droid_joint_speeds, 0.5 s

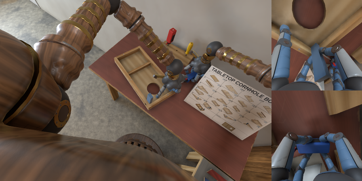R joints 29 73 -107 72 79 -66 127, 766 -149 43, 2 4 -100, 16 -99 -4, 50, tips 0 -34 176, 31 -5 175, -5 35 176, -38 5 178. L joints 17 90 -128 107 59 -48 -18, 588 -31 73, 20 -14 -97, 56 83 0, 27, tips 0 23 177, 123 0 174, 0 -24 177, -123 0 175. Torso joints 452. Base. Camera 93 25 875, 41 18 -90, 41 -91 0

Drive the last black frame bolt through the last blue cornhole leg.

[0.00, 0.00, 0.00, 0.02, -0.01, 0.00, 0.02, 0.82, 0.000, 0.000, 0.000, 0.000, 0.000, 0.000, 0.000, 0.000, 0.000, 0.000, 0.000, 0.000, 0.00, 0.00, 0.00, -0.01, 0.01, 0.00, -0.01, 0.94, 0.000, 0.000, 0.000, 0.000, 0.000, 0.000, 0.000, 0.000, 0.000, 0.000, 0.000, 0.000, 0.000, 0.000, 0.000, 0.000]
